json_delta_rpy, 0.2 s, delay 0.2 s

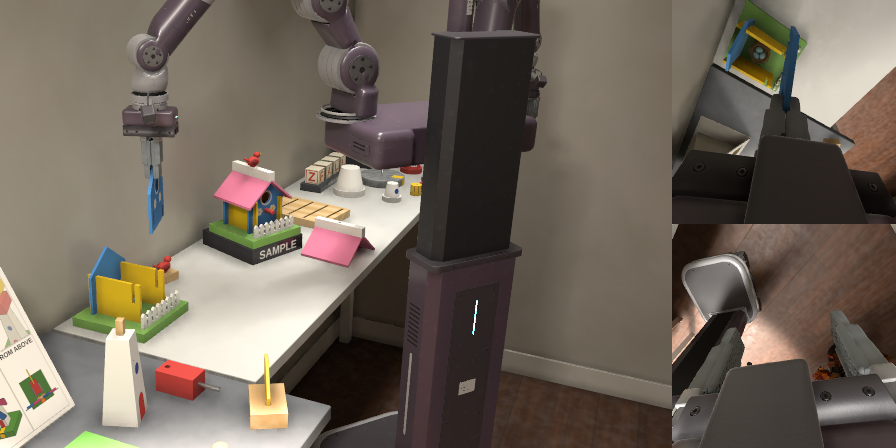R 191 -435 295, 1 -1 -100, 0 -100 1, 94. L 71 613 308, 1 -1 -100, -50 -87 1, 5. Base. Camera -1333 1048 734, 80 -49 -34, -51 -86 4

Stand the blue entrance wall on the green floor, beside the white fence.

{"right": {"position": {"x": -0.1, "y": 0.5, "z": 0.2}}, "left": {"position": {"x": -5.4, "y": 8.1, "z": -34.0}, "rotation": {"roll": 0.1, "pitch": -0.3, "yaw": -4.2}, "grip": 0.00}}
